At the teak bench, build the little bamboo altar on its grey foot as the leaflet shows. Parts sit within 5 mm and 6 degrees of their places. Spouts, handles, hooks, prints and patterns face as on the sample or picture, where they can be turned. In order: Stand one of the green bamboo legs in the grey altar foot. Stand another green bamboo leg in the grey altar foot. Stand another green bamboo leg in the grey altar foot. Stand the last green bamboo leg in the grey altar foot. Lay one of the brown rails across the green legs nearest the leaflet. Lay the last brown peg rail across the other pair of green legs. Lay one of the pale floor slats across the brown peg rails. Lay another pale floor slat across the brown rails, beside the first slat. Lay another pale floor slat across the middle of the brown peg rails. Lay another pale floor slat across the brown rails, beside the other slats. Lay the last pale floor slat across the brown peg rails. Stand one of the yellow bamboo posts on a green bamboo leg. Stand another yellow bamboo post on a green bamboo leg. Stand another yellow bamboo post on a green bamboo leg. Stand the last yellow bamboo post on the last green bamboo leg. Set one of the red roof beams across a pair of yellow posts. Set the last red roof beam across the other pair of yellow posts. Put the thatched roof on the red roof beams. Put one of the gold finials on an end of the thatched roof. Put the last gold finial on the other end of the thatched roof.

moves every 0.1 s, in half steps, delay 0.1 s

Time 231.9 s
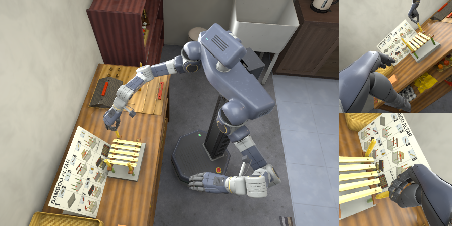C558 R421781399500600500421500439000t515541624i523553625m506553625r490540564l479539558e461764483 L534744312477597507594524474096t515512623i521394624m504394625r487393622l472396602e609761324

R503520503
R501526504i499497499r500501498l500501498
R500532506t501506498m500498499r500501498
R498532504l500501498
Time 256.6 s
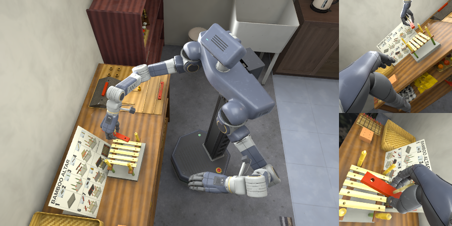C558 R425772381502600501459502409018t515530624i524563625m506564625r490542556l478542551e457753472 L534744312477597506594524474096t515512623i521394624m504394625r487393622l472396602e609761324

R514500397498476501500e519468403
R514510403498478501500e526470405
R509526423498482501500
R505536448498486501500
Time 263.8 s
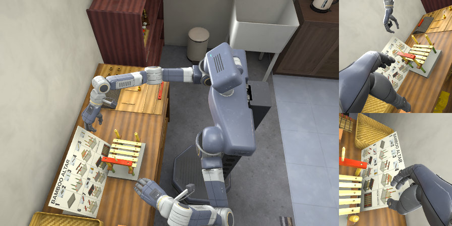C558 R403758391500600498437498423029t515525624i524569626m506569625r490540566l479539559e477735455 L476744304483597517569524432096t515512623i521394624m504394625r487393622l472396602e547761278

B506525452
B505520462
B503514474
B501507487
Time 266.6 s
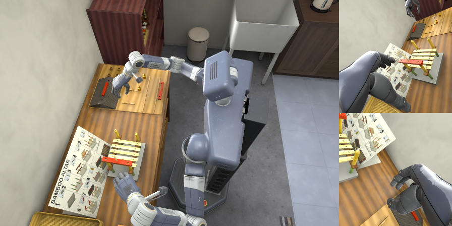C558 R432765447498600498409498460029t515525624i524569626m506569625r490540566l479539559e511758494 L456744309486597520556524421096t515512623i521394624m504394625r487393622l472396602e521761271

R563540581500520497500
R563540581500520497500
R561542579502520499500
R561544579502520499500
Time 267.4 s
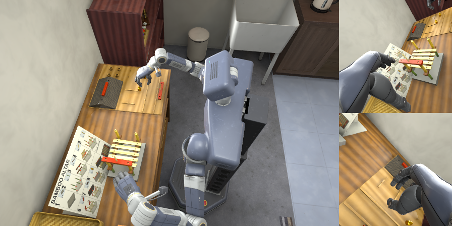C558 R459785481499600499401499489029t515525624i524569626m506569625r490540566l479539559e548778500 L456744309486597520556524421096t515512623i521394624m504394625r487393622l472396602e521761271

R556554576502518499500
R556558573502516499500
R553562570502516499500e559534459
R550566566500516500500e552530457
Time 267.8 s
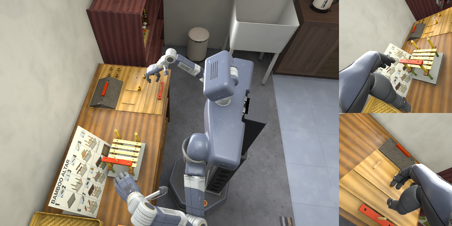C558 R472797497499600500400499502029t515525624i524569626m506569625r490540566l479539559e563787491 L456744309486597520556524421096t515512623i521394624m504394625r487393622l472396602e521761271

R539566551500512500500
R527562534502510499500
R514542517
R507522505
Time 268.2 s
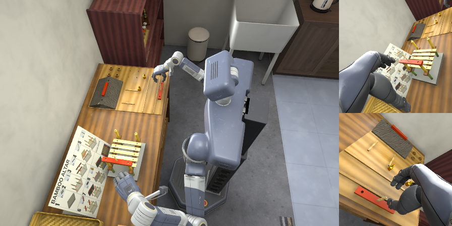C558 R481811508500600500401500512029t515525624i524569626m506569625r490540566l479539559e571794481 L456744309486597520556524421096t515512623i521394624m504394625r487393622l472396602e521761271

R503508500
hold
hold
hold
hold
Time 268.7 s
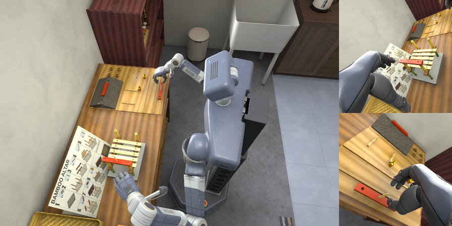C558 R481814509500600500401500512029t515525624i524569626m506569625r490540566l479539559e572795479 L456744309486597520556524421096t515512623i521394624m504394625r487393622l472396602e521761271

R500498500
hold
hold
R502500499
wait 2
R503506500
R503514500
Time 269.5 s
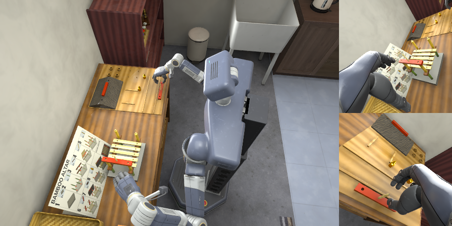C558 R481814508500600500401500512029t515525624i524569626m506569625r490540566l479539559e571795479 L456744309486597520556524421096t515512623i521394624m504394625r487393622l472396602e521761271

R503526500
R503534500
R503536500
R504534499
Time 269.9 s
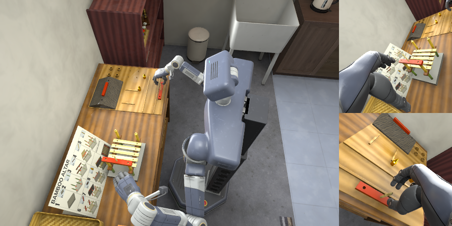C558 R481819508500600500401500512029t515525624i524569626m506569625r490540566l479539559e572797476 L456744309486597520556524421096t515512623i521394624m504394625r487393622l472396602e521761271

R504536499
R502536499
R503534500e504506486
R503534500
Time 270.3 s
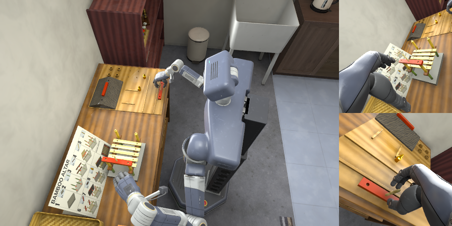C558 R482827508500600500401500512029t515525624i524569626m506569625r490540566l479539559e571799471 L456744309486597520556524421096t515512623i521394624m504394625r487393622l472396602e521761271

R503530500
R503526500
R503518500
R506512500
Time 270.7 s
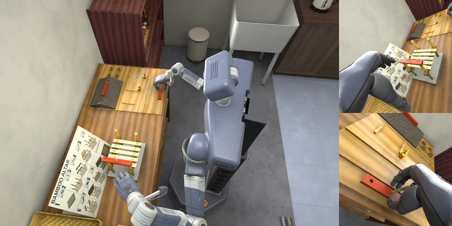C558 R482834508500600500401500512029t515525624i524569626m506569625r490540566l479539559e572800468 L456744309486597520556524421096t515512623i521394624m504394625r487393622l472396602e521761271

R510504499
R516500500e497508479
R520500498e495510473
R520498498m500499500e495510473
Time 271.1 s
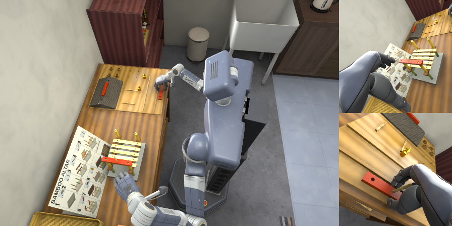C558 R483835508500600500401500512029t515525624i524569626m506569625r490540566l479539559e572801465 L456744309486597520556524421096t515512623i521394624m504394625r487393622l472396602e521761271

Re493506483
R504494499
R498490501e492502499
R496488501e489502502
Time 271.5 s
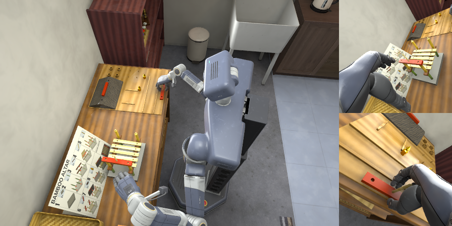C558 R486835508500600500401500512029t515525624i524569626m506569625r490540566l479539559e570803461 L456744309486597520556524421096t515512623i521394624m504394625r487393622l472396602e521761271

hold
R501498502498502501500
hold
R503498500500500500500
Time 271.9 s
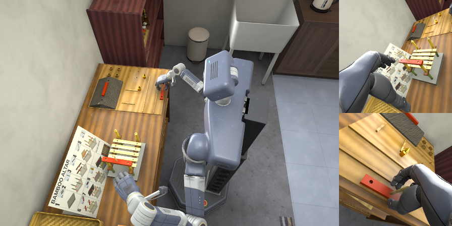C558 R485833508500600500401500513029t515525624i524569626m506569625r490540566l479539559e569803461 L456744309486597520556524421096t515512623i521394624m504394625r487393622l472396602e521761271

hold
R502500499t500498500i500501500m500502500
R500504500
R501508502500498500500
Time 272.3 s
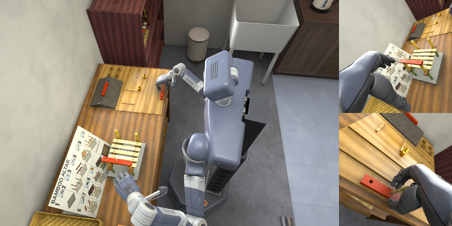C558 R485833508500600500401500513029t515525624i524569626m506569625r490540566l479539559e569803461 L456744309486597520556524421096t515512623i521394624m504394625r487393622l472396602e521761271

R501512502
R501514502500498500500
R503512500
R503508500t501504500i500495500m500496500
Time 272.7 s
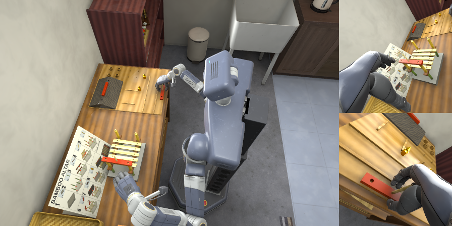C558 R485836508500600500401500511032t514523624i524570626m506570625r490540566l479539559e569803461 L456744309486597520556524421096t515512623i521394624m504394625r487393622l472396602e521761271

R503506500t501505500i500494500m500495500
Ri500494500m500495500
Rt500504500i500494500m500495500
R501500502t500504500i500494500m500495500
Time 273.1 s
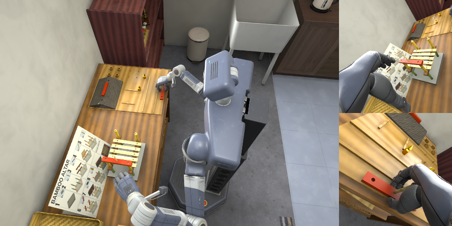C558 R485837508500600500401500511023t515527624i524565626m506566625r490540566l479539559e569804460 L456744309486597520556524421096t515512623i521394624m504394625r487393622l472396602e521761271

Rt500499500i500499500m500495500
Rt500505499i499496499m500498499
Rt502516495i498492497m500495497r500500497l500500498
Rt503526492i498488496m500491496l501500497
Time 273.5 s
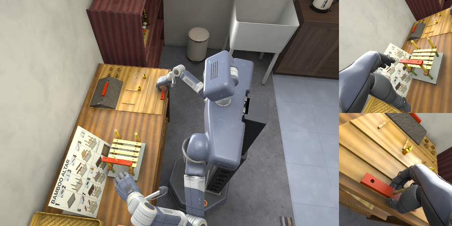C558 R485837508500600500401500511021t515526625i524562626m506563625r490540566l479539559e569804460 L456744309486597520556524421096t515512623i521394624m504394625r487393622l472396602e521761271

R503498500t503527490i498487495m499490495r500500497
R503490500t503526491i498486495m499489495r500500497l501501497
R502476499498498501500r500500497
R495448488498492501500r500500497l500500498
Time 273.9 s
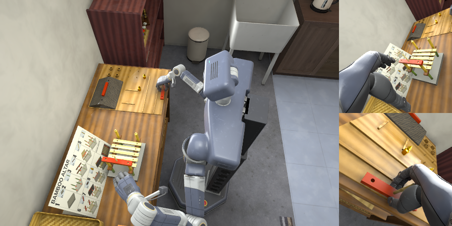C558 R485836508500600500401500511018t515529624i524562626m506563625r490540562l479540556e569804460 L456744309486597520556524421096t515512623i521394624m504394625r487393622l472396602e521761271

R490424474500486500500r500500497l500500498
R483418451500478500500
R475424432500472500500r500501497l500501498e491480550
R469432419500470500500e484478554
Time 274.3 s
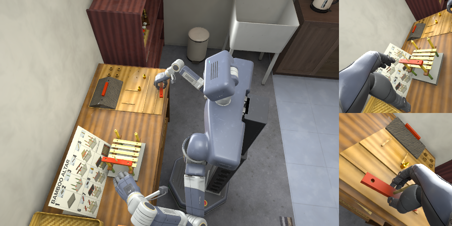C558 R481821500500600500400500498018t515529624i524562626m506563625r490540559l479540553e569801467 L456744309486597520556524421096t515512623i521394624m504394625r487393622l472396602e521761271

R466438413499468498500
R466442410499466498500r499501499l500501499
R465446408498464501500
R464450407498462501500
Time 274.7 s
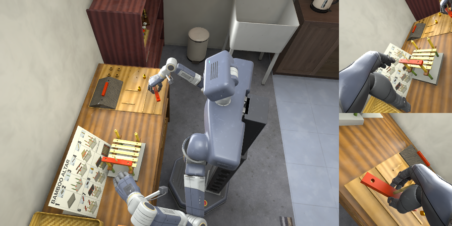C558 R473807481501600500404501474018t515529624i524562626m506563625r490541557l478541552e563796479 L456744309486597520556524421096t515512623i521394624m504394625r487393622l472396602e521761271

R465452406498462501500r500501499l500501499
R466454407498462501500e429460541
R465456408500462500500
R464458407500462500500
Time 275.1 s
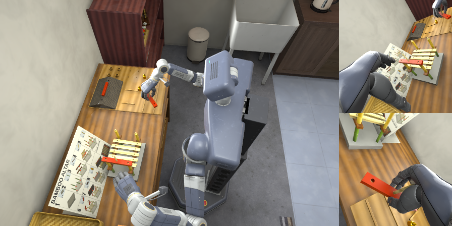C558 R464797461501600500415501447018t515529624i524562626m506563625r490542556l478542551e550789489 L456744309486597520556524421096t515512623i521394624m504394625r487393622l472396602e521761271

R464458404497462500500
R464460404497462500500
R464460404498464501500
R464462404498464501500e408450480
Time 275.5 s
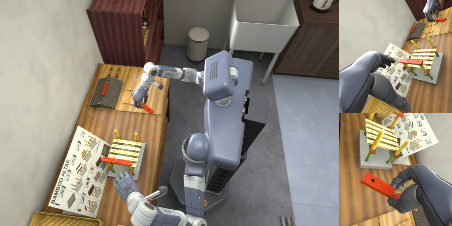C558 R455788440501600500434501425018t515529624i524562626m506563625r490542556l478542551e529779492 L456744309486597520556524421096t515512623i521394624m504394625r487393622l472396602e521761271

R463464403498464501500e409446468
R463466403500464500500
R463468403498466501500
R461470401498468501500
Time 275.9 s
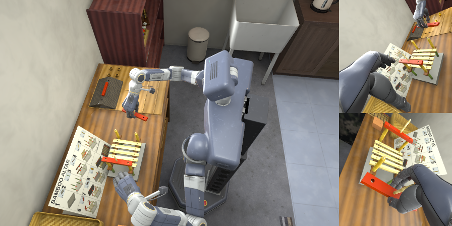C558 R445781419502600501457501410018t515529624i524562626m506563625r490542556l478542551e509768486 L456744309486597520556524421096t515512623i521394624m504394625r487393622l472396602e521761271

R463474403498472501500
R468486411498476501500
R475498429498480501500e463470442
R486506459498488501500
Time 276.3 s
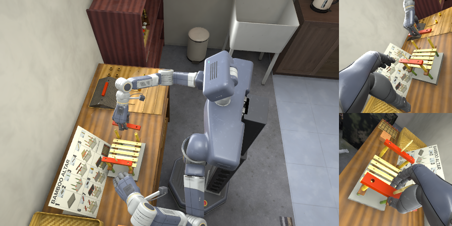C558 R436777398502600500476501403018t515529624i524562626m506563625r490542556l478542551e493759471 L456744309486597520556524421096t515512623i521394624m504394625r487393622l472396602e521761271

R497510487
hold
hold
R503498503501500502500
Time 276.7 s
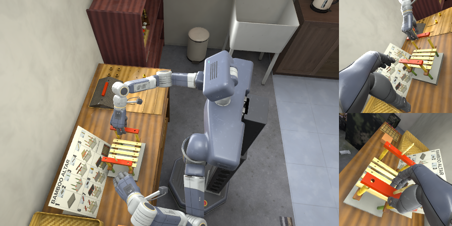C558 R435778395501600500479500402018t515529624i524562626m506563625r490542556l478542551e491757466 L456744309486597520556524421096t515512623i521394624m504394625r487393622l472396602e521761271

hold
R503500500
R501502502
R503504503
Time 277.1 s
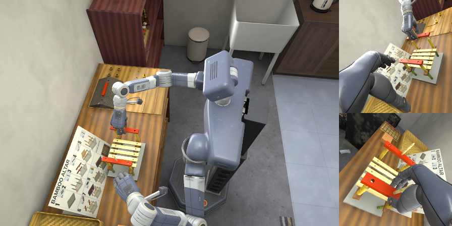C558 R435778395501600501480501402018t515529624i524562626m506563625r490542556l478542551e491757466 L456744309486597520556524421096t515512623i521394624m504394625r487393622l472396602e521761271

R504510505497500500500
R504514502
R504514502
R504514502
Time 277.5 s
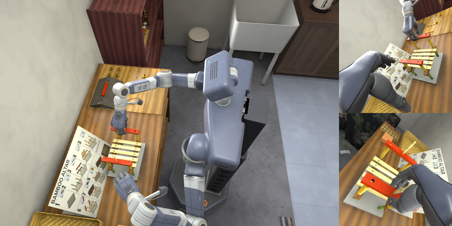C558 R435781395501600499480500402018t515529624i524562626m506563625r490542556l478542551e491759467 L456744309486597520556524421096t515512623i521394624m504394625r487393622l472396602e521761271

R504514502500498500500
R504514502500496500500
R504510502
R504506502500498500500
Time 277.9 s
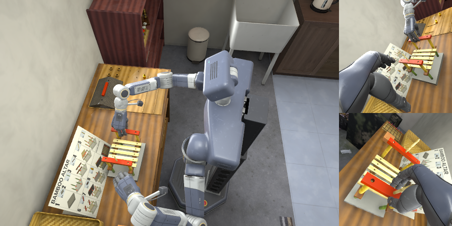C558 R435784395501600500481500402018t515529624i524562626m506563625r490542556l478542551e492760467 L456744309486597520556524421096t515512623i521394624m504394625r487393622l472396602e521761271

R504502502
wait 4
R504498502
R505498503
hold
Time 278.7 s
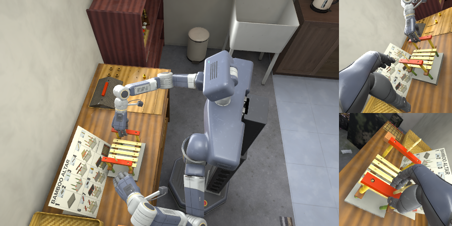C558 R435785395501600500482500402018t515529624i524562626m506563625r490542556l478542551e492761466 L456744309486597520556524421096t515512623i521394624m504394625r487393622l472396602e521761271

hold
hold
Rt501513496i499493498m500495498
Rt499500500i500499500m500499500
Rt500499500i500502500m500501500
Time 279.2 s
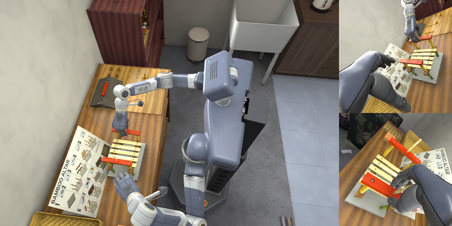C558 R435785395501600500482500402019t515528624i524562626m506563625r490542556l478542551e493761467 L456744309486597520556524421096t515512623i521394624m504394625r487393622l472396602e521761271

Rt500498500i500503500m500503500
Rt500497500i500504500m500504500
Rt500496500i500506500m500505500r500499502l500499501
Rt500498500r500497503l501498504
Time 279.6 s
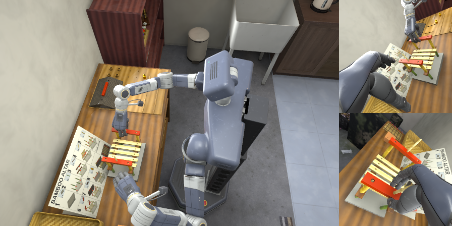C558 R435785395501600500482500402026t515525624i524566626m506566625r490542556l478542551e493761467 L456744309486597520556524421096t515512623i521394624m504394625r487393622l472396602e521761271

Ri500502499r500499506l500499503
Rr500499504l501498505
Rr500500503l500499503
R501496502r500500502l500500503
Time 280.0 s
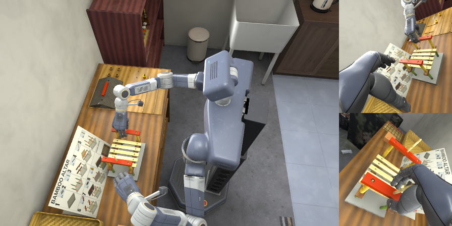C558 R435785395501600500482500402030t515524624i524569625m506569625r490540562l478540556e493761467 L456744309486597520556524421096t515512623i521394624m504394625r487393622l472396602e521761271

R501490502r500500502l500500502
R504478502r500500502
R504462502r500500502
R504444502r500500502l501500501
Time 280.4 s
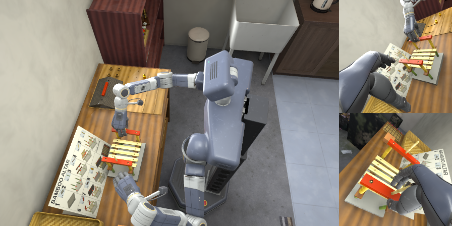C558 R435782395501600500482500402030t515524624i524569625m506569625r490540564l478540558e492760467 L456744309486597520556524421096t515512623i521394624m504394625r487393622l472396602e521761271

R501428502e483454499
R501420502
R503422503l500499501
R504436502
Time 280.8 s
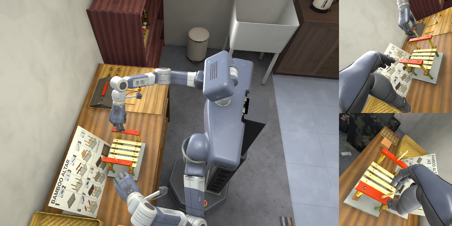C558 R435766395501600500482500402030t515524624i524569625m506569625r490540566l479540559e489751466 L456744309486597520556524421096t515512623i521394624m504394625r487393622l472396602e521761271

R503454500
R503474500
R503490503
hold
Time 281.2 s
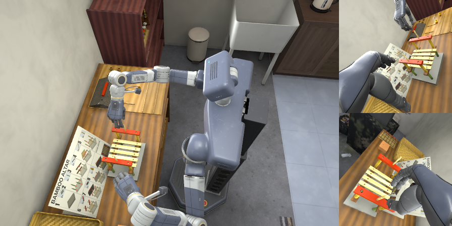C558 R435758395501600500482500402030t515524624i524569625m506569625r490540566l479539560e487745465 L456744309486597520556524421096t515512623i521394624m504394625r487393622l472396602e521761271

hold
hold
B499499503
B498494511
B496488524
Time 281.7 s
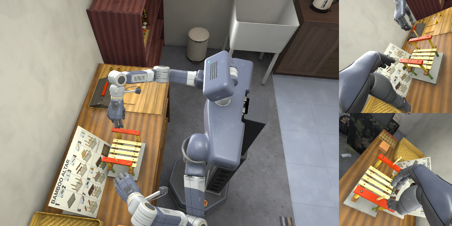C558 R435758395501600500482500402030t515524624i524569625m506569625r490540566l479539560e487745465 L457744309486597520557524421096t515512623i521394624m504394625r487393622l472396602e522761271

B494481536
B491476547
B490471556
B489467564
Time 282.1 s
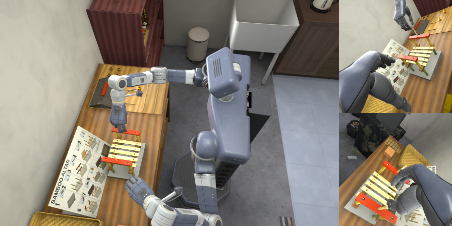C558 R440758388501600500494500400030t515524624i524569625m506569625r490540566l479539560e484745464 L472744305484597518566524428096t515512623i521394624m504394625r487393622l472396602e538761274

B489463570
R501500502 B488461575
B488461577
B488461576
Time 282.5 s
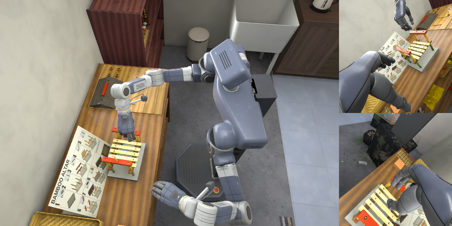C558 R452758376501600500516500401030t515524624i524569625m506569625r490540566l479539560e477745460 L500744302480597514580524444096t515512623i521394624m504394625r487393622l472396602e570761285

B488462573
B489464569
B490468563
B491472555
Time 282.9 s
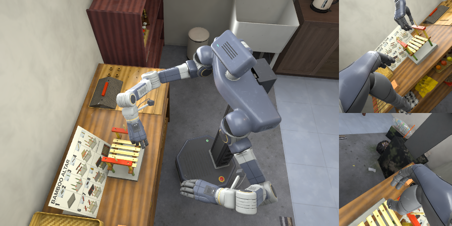C558 R465758367501600500537500407030t515524624i524569625m506569625r490540566l479539560e472745454 L529744305478597509590524463096t515512623i521394624m504394625r487393622l472396602e601761305

B492478545
B494483533
B496489521
B498495510
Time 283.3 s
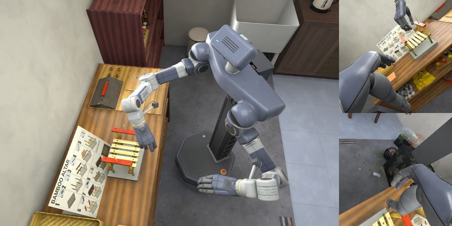C558 R473758363501600501548500412030t515524624i524569625m506569625r490540566l479539560e469745449 L544744310477597506594524474096t515512623i521394624m504394625r487393622l472396602e618761320

hold
hold
hold
hold
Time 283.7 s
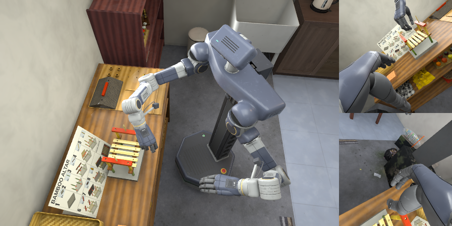C558 R474758362501600501549500413030t515524624i524569625m506569625r490540566l479539560e469745449 L545745309477597506594524475096t515512623i521394624m504394625r487393622l472396602e620761322

hold
hold
hold
hold
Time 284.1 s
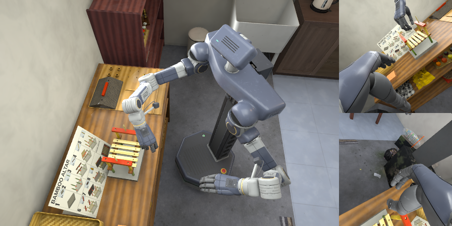C558 R474758363501600500549500413030t515524624i524569625m506569625r490540566l479539560e469745449 L545744310477597506594524475096t515512623i521394624m504394625r487393622l472396602e620761322

R500488503
R498474507500504500500t500503500i500498500m500498500
R489452523500512500500t501504499i500499500l500501499
R475438541500520500500t500502500i500499500l500501500
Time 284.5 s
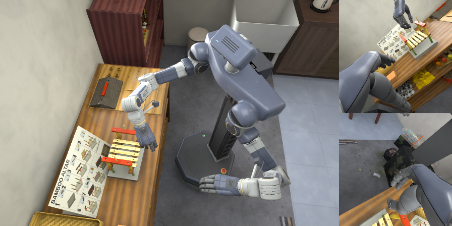C558 R473754364501600501547500412028t515525624i524568625m506568625r490540566l479539560e469744449 L545744310477597506594524475096t515512623i521394624m504394625r487393622l472396602e620761322

R458448564500526500500t500503500m500499500
R445470583498530501500t500499500e478500572
R437492592500532500500t500502500i500499500m500498500l501500500e482514585
R437504592500532500500t500499500m500501500e489522584
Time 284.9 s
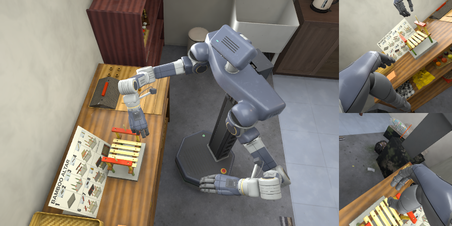C558 R464745378501600500528500404025t515527624i524568625m506567625r490540566l478540560e465741459 L545744310477597506594524475096t515512623i521394624m504394625r487393622l472396602e620761322

R437514589500534500500m500501500e495524579
R439520588500536500500m500501500e500528579
R440524587500536500500e505526575
R440526587501536502500
